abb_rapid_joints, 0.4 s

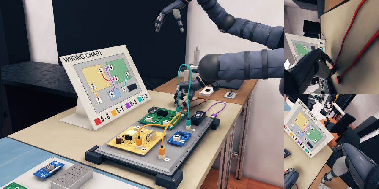R joints 102 33 -63 86 -112 100 -134, 605 -165 340, 0 0 -100, 100 0 0, 96, tips 15 -12 123, 21 106 124, 4 106 125, -13 107 122, -28 104 102. L joints 82 -4 -105 90 32 -100 57, 531 -47 13, 30 63 -71, -90 43 0, 3, tips 15 -34 124, 15 -60 126, 7 -44 67, -10 -40 59, -21 -40 53. Torso joints 637. Camera 383 1068 425, 26 -91 -31, -96 -28 0
T_ROB_R: MoveAbsJ [102.1,32.5,-63.2,85.5,-112.0,100.3,-134.0], vmax, fine, tool0;
T_ROB_R: g_MoveTo 96.0;
T_ROB_R: Set_thumb [14.9,-12.0,123.1];
T_ROB_R: Set_index [21.1,105.6,124.2];
T_ROB_R: Set_middle [3.9,106.3,125.3];
T_ROB_R: Set_ring [-12.6,106.7,121.6];
T_ROB_R: Set_little [-28.2,104.3,102.2];
T_ROB_L: MoveAbsJ [82.5,-3.7,-105.3,90.5,32.1,-100.1,57.3], vmax, fine, tool0;
T_ROB_L: g_MoveTo 3.0;
T_ROB_L: Set_thumb [15.0,-34.0,123.7];
T_ROB_L: Set_index [15.5,-59.8,125.7];
T_ROB_L: Set_middle [6.7,-44.3,66.8];
T_ROB_L: Set_ring [-9.7,-40.3,58.7];
T_ROB_L: Set_little [-21.3,-39.8,53.1];
Set_torso [637.2];

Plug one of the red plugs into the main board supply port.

T_ROB_R: MoveAbsJ [102.2,32.4,-63.3,85.4,-112.1,100.3,-133.9], vmax, fine, tool0;
T_ROB_L: MoveAbsJ [85.1,2.6,-95.2,96.4,36.4,-101.0,54.0], vmax, fine, tool0;
T_ROB_L: g_MoveTo 0.0;
T_ROB_L: Set_thumb [16.0,-45.9,120.7];
T_ROB_L: Set_index [17.5,-44.6,120.6];
T_ROB_L: Set_middle [6.7,-44.3,62.8];
T_ROB_L: Set_ring [-9.7,-41.9,55.8];
T_ROB_L: Set_little [-21.3,-40.8,51.0];
